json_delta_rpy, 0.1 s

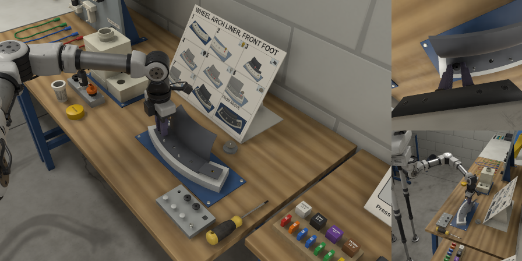R 742 -90 43, 0 1 -100, -52 -86 -1, 19. Base. Camera 1 -598 814, 67 35 -66, 46 -89 0

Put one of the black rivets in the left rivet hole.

{"arm": {"grip": 0.30}}
